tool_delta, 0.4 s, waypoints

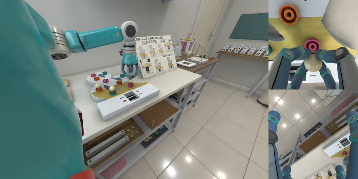R 186 -64 120, 0 100 0, -62 0 78, 126, tips 0 -73 123, 72 0 123, 0 72 123, -72 0 123. L -22 224 458, 0 100 2, 20 -2 98, 13, tips 0 13 121, 13 0 120, 0 -14 121, -14 0 121. Base. Head 52 34. Camera 319, 0 57 82, 100 0 0

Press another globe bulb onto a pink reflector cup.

R500500500 L500498535500500500487t500479486i470500478m500531475r532500474 E499499
